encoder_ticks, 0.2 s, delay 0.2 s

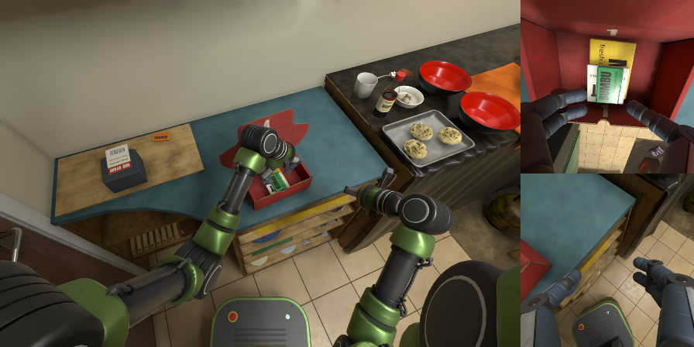R joints 27 -15 140 42 -95 89, 432 -315 132, 49 -21 -85, -39 -92 0, 73, tips 0 -46 146, 12 44 147, -12 44 146. L joints -27 18 99 23 -84 147, 535 -61 83, 0 1 -100, 43 -91 -1, 50, tips 0 33 131, 12 -33 132, -12 -33 132. Torso joints 646. Base. Head 0 57. Camera 103 -1 778, 54 0 -84, 0 -100 0
2361,1877,3644,2529,969,3065,73,0,-46,146,12,44,147,-12,44,146,1736,2257,3175,2306,1089,3719,50,0,33,131,12,-33,132,-12,-33,132,646,0,0,2048,2047,2700

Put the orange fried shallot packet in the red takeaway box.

2361,1877,3645,2529,969,3065,74,0,-46,145,12,45,147,-12,45,146,1701,2155,3378,2223,952,3765,85,0,52,145,12,-50,146,-12,-51,146,645,0,0,2048,2047,2700
